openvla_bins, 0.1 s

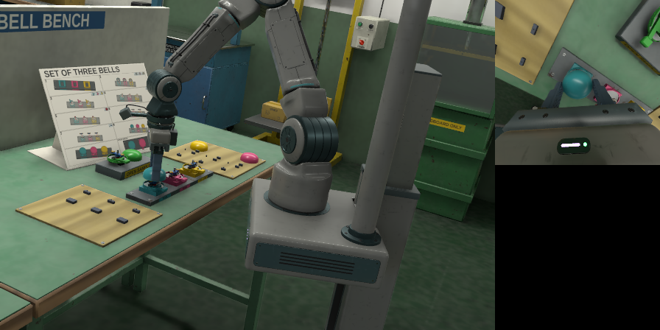R -237 16 1492, -15 93 32, -21 -35 91, 58. Base. Camera 595, 15 -93 -32

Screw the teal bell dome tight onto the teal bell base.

128 131 129 128 128 128 122 128 128 128
